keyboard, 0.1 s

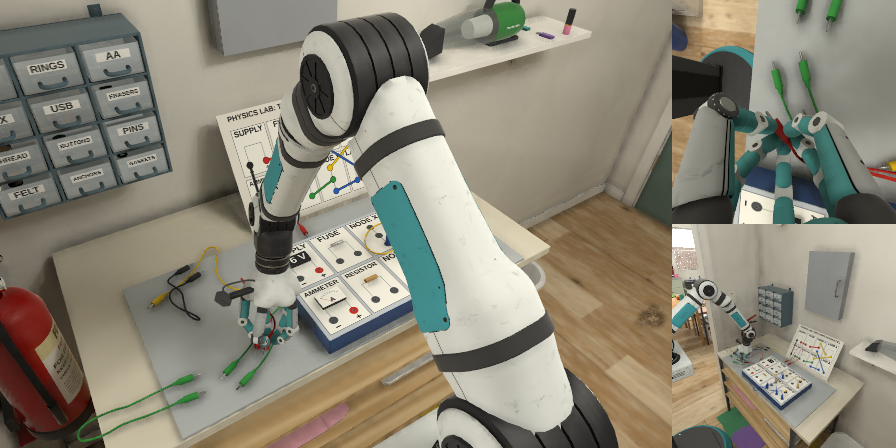R -115 751 581, -7 96 -28, 22 29 93, 16, tips 0 -26 133, 12 -4 141, 7 9 149, -6 8 148, -10 -4 140. Base. Camera 811, 1 63 77, 100 -1 0

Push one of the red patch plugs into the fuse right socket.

> x15 thumb 0 4 2 index 8 -3 3 middle 1 2 1 ring -1 1 0 little -8 -3 3
